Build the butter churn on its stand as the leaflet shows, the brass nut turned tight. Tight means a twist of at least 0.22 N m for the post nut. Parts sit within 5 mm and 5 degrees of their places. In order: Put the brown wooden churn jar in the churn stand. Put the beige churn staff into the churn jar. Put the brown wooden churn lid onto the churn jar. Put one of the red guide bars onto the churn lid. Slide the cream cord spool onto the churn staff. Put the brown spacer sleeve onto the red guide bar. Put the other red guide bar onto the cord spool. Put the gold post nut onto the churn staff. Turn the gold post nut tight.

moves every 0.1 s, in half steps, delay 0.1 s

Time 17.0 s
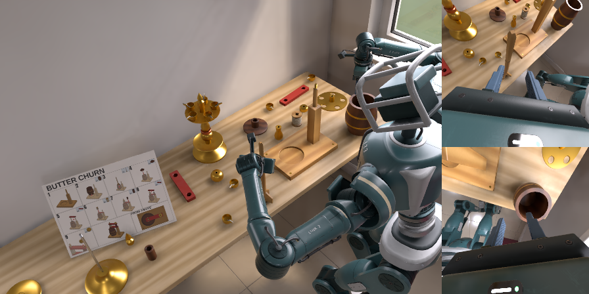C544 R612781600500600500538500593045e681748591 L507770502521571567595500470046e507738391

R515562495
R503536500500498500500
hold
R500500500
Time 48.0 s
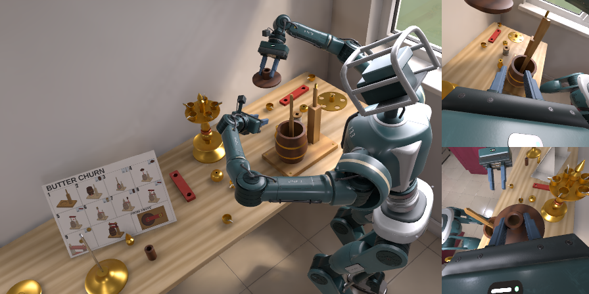C544 R518748600465562430410500544035e603747623 L511767557556550566576500435036e495737448

R561442411498466501500
R569484402499468498500
R568518403499472498500
R555540423499480498500
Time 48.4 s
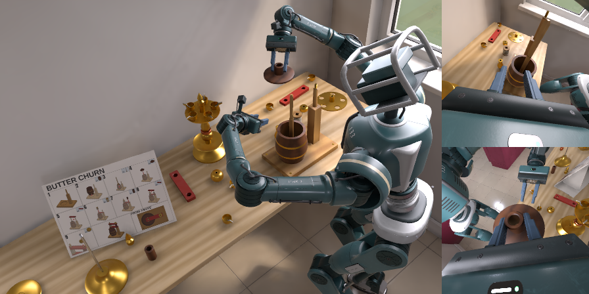C544 R531736582483562423402500521035e602743623 L511767557557550566576500435036e495738448

R538542447500488500500
R519528471498494501500
hold
hold
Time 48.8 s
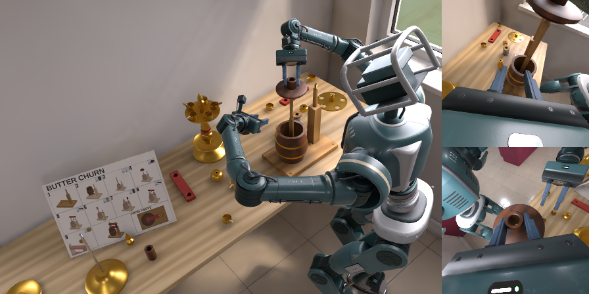C544 R539743570492562422401500510035e607748625 L511767557556550566576500435036e495738448

R500500500
hold
hold
hold
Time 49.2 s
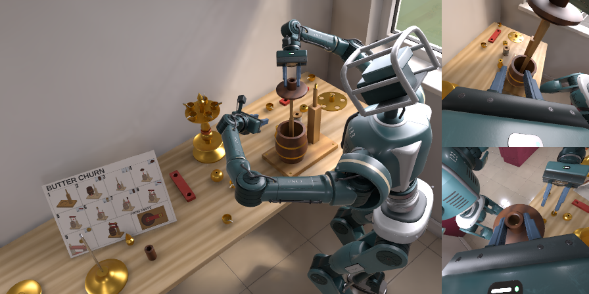C544 R539743570492561421401499510035e607748625 L511767557556550566576500435036e495738448

R498502501
R498508501500500497500
R497510500
R499512498499498498500
R499512498
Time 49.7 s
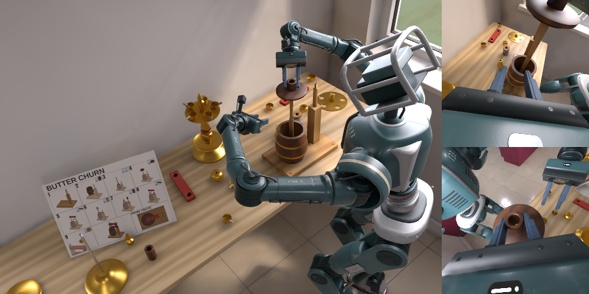C544 R539744570492561422401501510035e607749624 L511767557556550566576500435036e495738448

R500512500
R500510500
R500512500
R500512500
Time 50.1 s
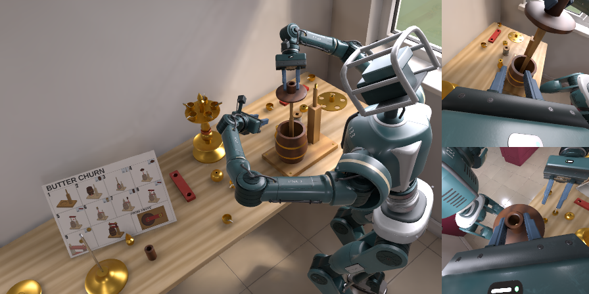C544 R539747570493561421400501509035e607750625 L511767557556550566576500435036e495738448

R500512500
R500512500
R500512500
R500508500
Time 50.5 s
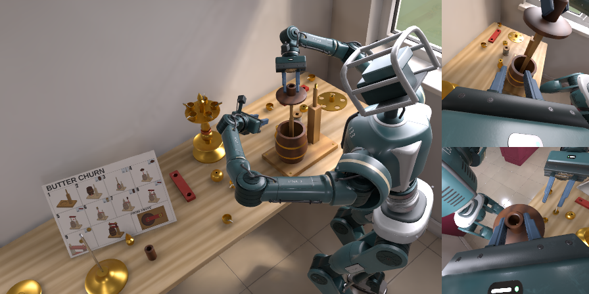C544 R539750570493561421400501509035e607752625 L511767557556550566576500435036e495738448

hold
hold
R501502502
R501520502
R500540500e515512504
